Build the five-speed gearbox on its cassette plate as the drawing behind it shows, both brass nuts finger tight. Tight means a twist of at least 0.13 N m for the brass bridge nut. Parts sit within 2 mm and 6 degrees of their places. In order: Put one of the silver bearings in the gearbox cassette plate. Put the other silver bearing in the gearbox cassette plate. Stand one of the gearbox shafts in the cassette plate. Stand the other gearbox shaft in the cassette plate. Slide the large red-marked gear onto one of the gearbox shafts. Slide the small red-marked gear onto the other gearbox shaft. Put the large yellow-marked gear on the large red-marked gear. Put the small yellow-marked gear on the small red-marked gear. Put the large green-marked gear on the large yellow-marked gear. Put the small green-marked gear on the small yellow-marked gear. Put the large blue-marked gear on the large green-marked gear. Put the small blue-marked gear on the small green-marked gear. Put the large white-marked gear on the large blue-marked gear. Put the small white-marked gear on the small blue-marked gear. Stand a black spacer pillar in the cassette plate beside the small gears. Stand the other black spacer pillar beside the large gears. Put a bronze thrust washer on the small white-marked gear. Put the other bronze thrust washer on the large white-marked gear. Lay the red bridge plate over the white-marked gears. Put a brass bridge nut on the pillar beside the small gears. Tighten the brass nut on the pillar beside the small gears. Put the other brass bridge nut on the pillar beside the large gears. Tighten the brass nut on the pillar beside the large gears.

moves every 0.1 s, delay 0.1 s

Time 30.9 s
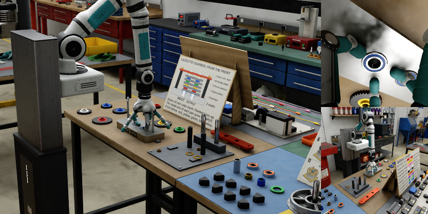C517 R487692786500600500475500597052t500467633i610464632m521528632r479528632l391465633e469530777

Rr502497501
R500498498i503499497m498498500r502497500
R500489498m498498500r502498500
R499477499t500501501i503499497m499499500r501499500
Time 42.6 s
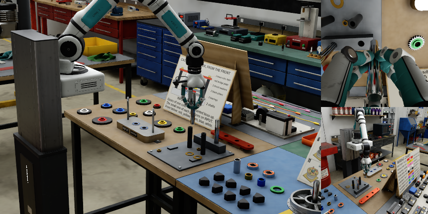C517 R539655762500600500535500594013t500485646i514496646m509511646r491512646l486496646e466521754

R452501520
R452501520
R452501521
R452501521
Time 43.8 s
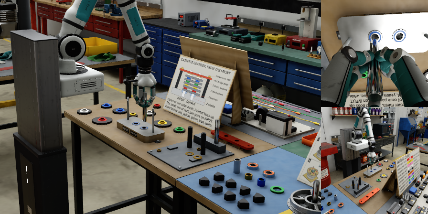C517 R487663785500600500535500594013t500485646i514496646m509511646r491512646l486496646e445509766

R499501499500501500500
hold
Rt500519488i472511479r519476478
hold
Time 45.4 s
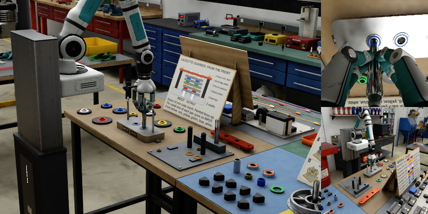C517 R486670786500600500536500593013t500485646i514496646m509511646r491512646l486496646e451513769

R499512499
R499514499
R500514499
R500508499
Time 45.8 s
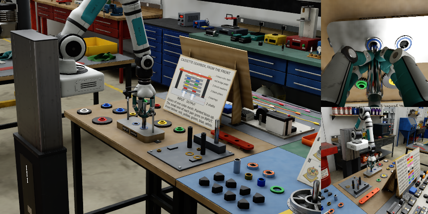C517 R486676786500600500536500593013t500485646i514496646m509511646r491512646l486496646e456517771

hold
R499500499
hold
R499501499t500515492i479509486m485482485r515481485l521508486
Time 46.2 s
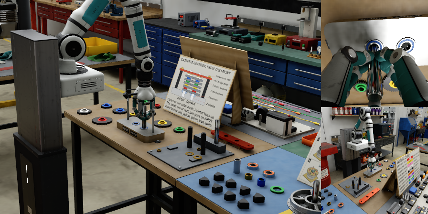C517 R486678786500600500536500593013t500485646i514496646m509511646r492512646l486496646e458518772

Rt500505498i492503496m495493496r505493496l508503496
Rt500499500i500500501m501500500r500501500l499500500
Ri501500500
Rt500499499m500500499r500500499
Ri500500498m500501499r500500499l500500499
Rt500497499i502499499m501502499r498502499l498499499
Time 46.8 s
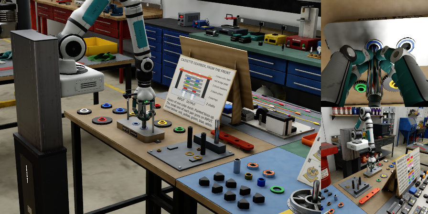C517 R486678786500600500536500593017t500483646i516495647m510513647r490514647l484495647e458518772

Rt500493500i508498499m504507500r496506500l494498500
Rt500492500i509497500m505507500r495507500l492497500
Rt500495501i506498501m503505501r497505501l494498501
Rt500499501i502499501l497499501
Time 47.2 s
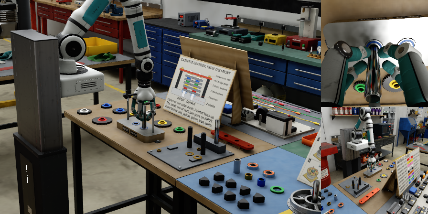C517 R486678786500600500536500593031t500476646i523493646m514518646r486519646l478493646e458519772

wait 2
Rl501500500
hold
R500497499t500499500
R500489499
R499478499
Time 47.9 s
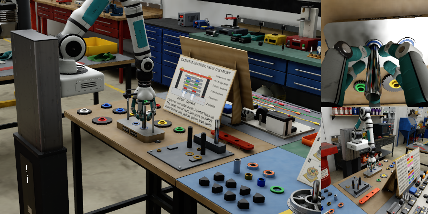C517 R486677786500600499536501593033t500475647i523492647m514520647r486520647l477492647e458518772

R499464499l499500500
R500456498
R503457497
R507464494
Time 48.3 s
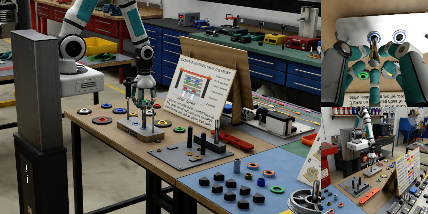C517 R487661785501600500536500593034t500475647i523492647m514520647r486520647l476492647e445510766

R519475487500499501500
R531486480
R541495476500499500500
R545501473500498500500
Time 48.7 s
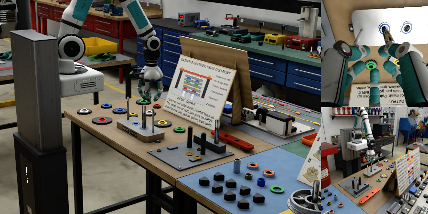C517 R497652779500600500535500594033t500475647i523492647m514520647r486520647l476492647e440506760

R545503472500498500500
R544502472500498499500
R544502472499498499500
R544502472
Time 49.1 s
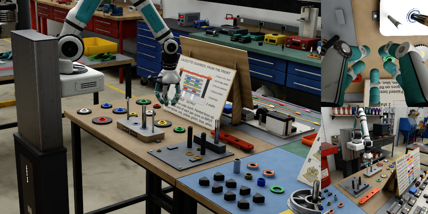C517 R517653767500600501532500595033t500475647i523492647m514520647r486520647l476492647e451511757

R545502472500499499500
R545502472500498499500
R544502472
R544502472500498500500
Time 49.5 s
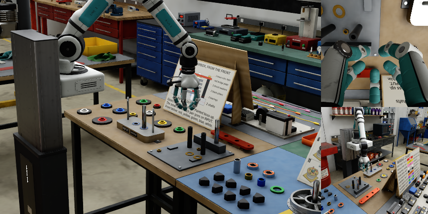C517 R537655755500600500529500596033t500475647i523492647m514520647r486520647l476492647e463519752

R544502472
R543502473499499499500
R540501475499498499500
R535501478
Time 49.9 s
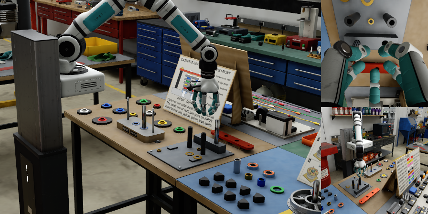C517 R556656743499600500527500596033t500475647i523492647m514520647r486520647l476492647e475529747

R524500484
R514500491
R507499496
R502499498500499499500
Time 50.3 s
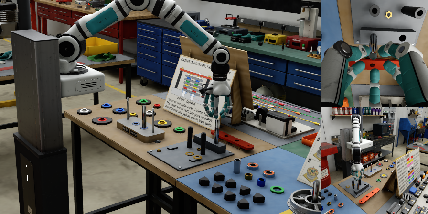C517 R566657737499600500526500596033t500475647i523492647m514520647r486520647l476492647e481537743

R500498499
hold
R499499500
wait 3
R498498501
hold
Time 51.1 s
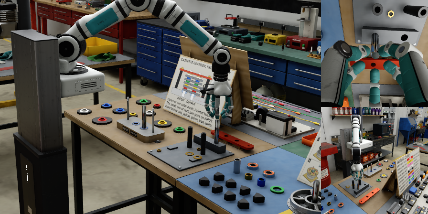C517 R567656737500600500525500597033t500475647i523492647m514520647r486520647l476492647e482538743

hold
hold
R498511501
R498523501
R499533500
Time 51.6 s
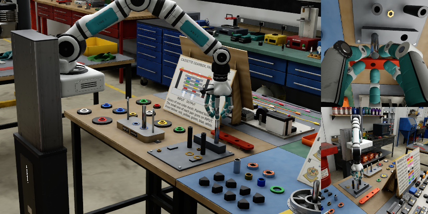C517 R567658737500600500525500597033t500475647i523492647m514520647r486520647l476492647e482539743

R499536500
R498533500
R498525500
R499513500
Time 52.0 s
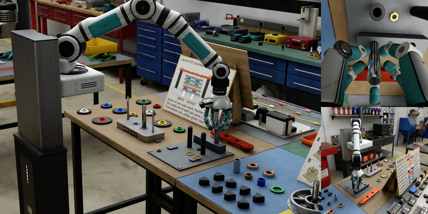C517 R567673737499600500525500597033t500475647i523492647m514520647r486520647l476492647e487547743

hold
hold
hold
R498499500t500504500i496501500m498497500r502496500l504501500
Rt500506500i495502500m497495500r503495500l506502500
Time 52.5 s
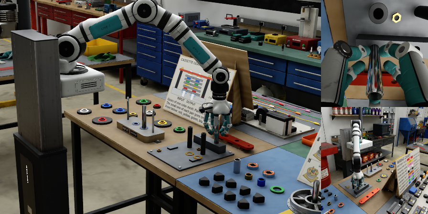C517 R567677737500600500525500597033t500475647i523492647m514520647r486520647l476492647e488549743

Ri495502500m497495500r503495500
Rt500506500i494502500m496495500r504495500l506502500
Rt500506500i494502500m496495500r504495500l506502500
Rt500506499i494502499m496495499r504495499l506502499
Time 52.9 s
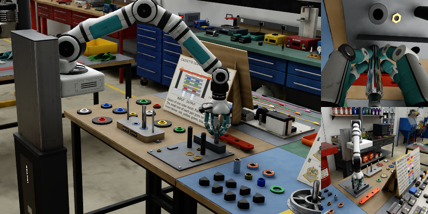C517 R567677737500600500525500597021t500481647i518494647m511515647r489515647l482494647e488549743

Rt500501499i494502499r504495499l507502499
Rt500506497i492503496m495493496r505493496l508502496
Rt500514492i481506488m488484488r511484488l518506488
Rt500521487i472509479m483477479r517477479l527509479
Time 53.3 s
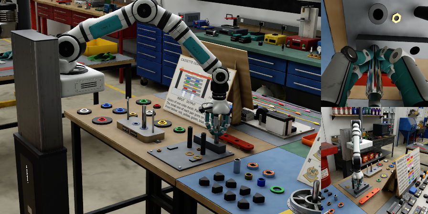C517 R567677737500600500525500597015t500484647i515495648m509512648r491512648l485495648e488549743

Rt500522486i471509477m482475478r517476478l529510478
Ri472509478m483476479
Rt500521487
Rl528509479
hold
hold
hold
R499497500
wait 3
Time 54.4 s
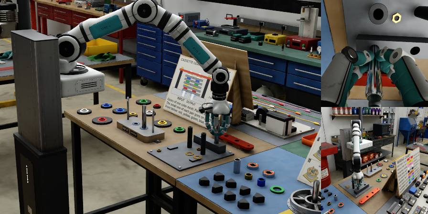C517 R567677737500600500525500597013t500485646i514495647m509511647r492512647l486495647e488549743

R499488500
R499478500
R498465501
R496455502
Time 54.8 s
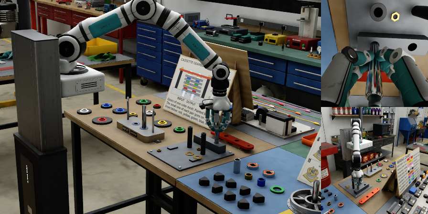C517 R567671737500600500525500597013t500485646i514495647m509511647r492512647l486495647e487546743

R490453506
R482459512
R471468520
R462476526
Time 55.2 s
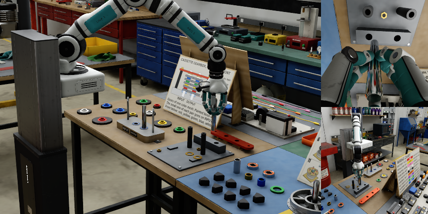C517 R561653741500600500526500597013t500485646i514495647m508511647r492512647l486495647e479534745

R457484529
R456489529
R456491529
R456491529
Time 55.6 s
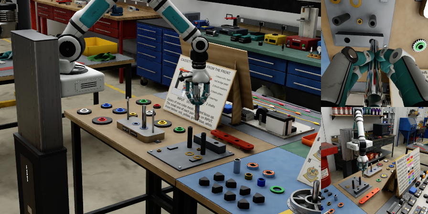C517 R543647753500600500526500597013t500485646i514495647m508511647r492512647l486495647e466521750

R456491530
R456491530
R456491529
R456491529
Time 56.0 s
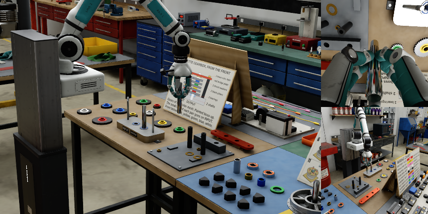C517 R524644767500600500525500597013t500485646i514495647m508511647r492512647l486495647e452512755

R457491529
R457491529r516475479
R456491529
R456491529
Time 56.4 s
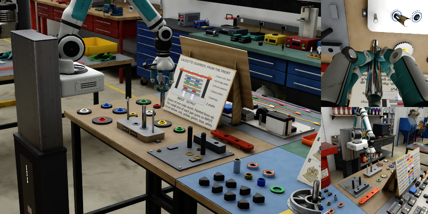C517 R505641780501600499526500597013t500485646i514495647m508511646r492512647l486495647e439506758

R457492528
R458494528
R460500527
R463508524
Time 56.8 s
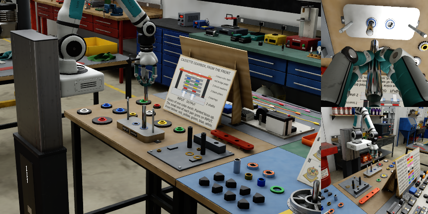C517 R486638793501600499525500597013t500485646i514495647m508511646r492512647l486495647e426502758

R474521517
R485532510
R494541505
R499543501
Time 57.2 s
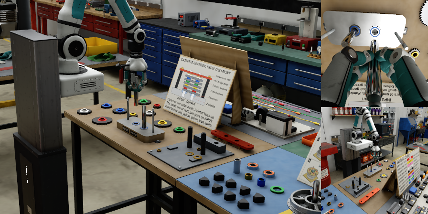C517 R476650800500600499525500597013t500485646i514495647m508511646r492512647l486495647e427503762

R500534499
R500521498
R500510498
R500504498500501500500
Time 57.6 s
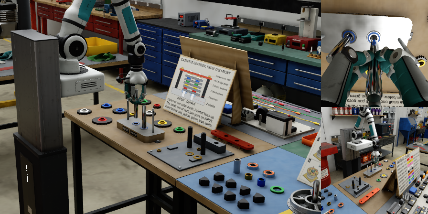C517 R476664800500600500525500597013t500485646i514495647m508511646r492512647l486495647e440509772

R500501499
hold
hold
hold
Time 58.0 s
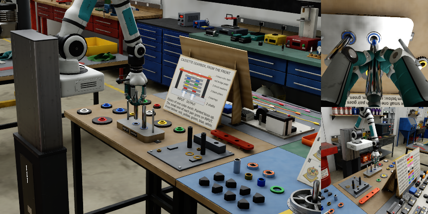C517 R476665800500600500526501596013t500485646i514495647m508511646r492512647l486495647e441510773

hold
hold
R500499498
R500499497m483477480l529509478
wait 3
R500507498
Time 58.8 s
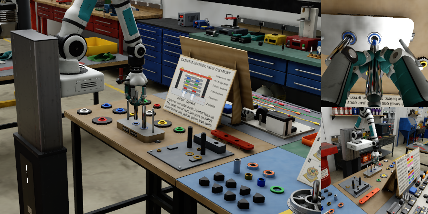C517 R476665799500600500526501596013t500485646i514496647m508511647r492512647l486495647e441510773

R500514498
R500514499
R500510499
R499510498
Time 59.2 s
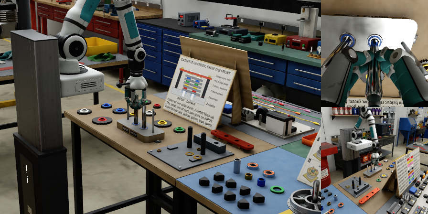C517 R476670799500600499526501596013t500485646i514496647m508511647r492512647l486495647e446513776

R499512498
R499514499
R500514499
R500508499
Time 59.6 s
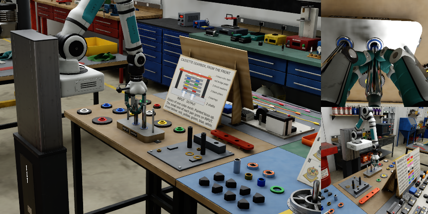C517 R476676799500600499526501596013t500485646i514496647m508511647r492512647l486495647e450517780

hold
hold
hold
R500501499t500516491i478506485m487482486r512480485l523507485
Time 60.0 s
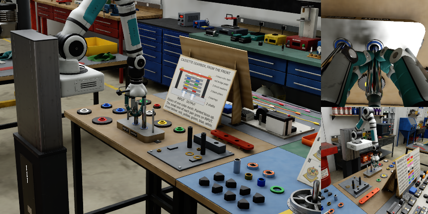C517 R476678799500600500526500596013t500485646i514496646m508511646r492512647l486495647e452518781

Rt500505497i492502496m495493496r504493496l508503496
Rt500499500i500501500m500501500r500501500l499500500
Ri501500500
Rm500501500r500501500
Rt500500499i500500499m500500499r500500499l500500499
Rt500497499i502499499m502502499r498502499l498499499
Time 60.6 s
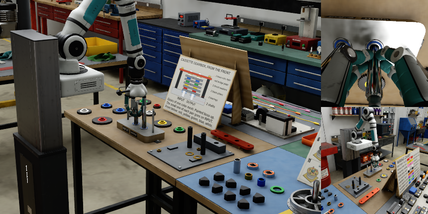C517 R476678799500600500526501597017t500483647i516495647m510513647r491514647l484495647e452518781

Rt500493499i507498499m504506499r495506499l493498499
R499499498t500491500i509497500m506507500r494507500l491497500
Rt500495500i506498500m504505500r496505500l494498500
Rt500499501m502502501
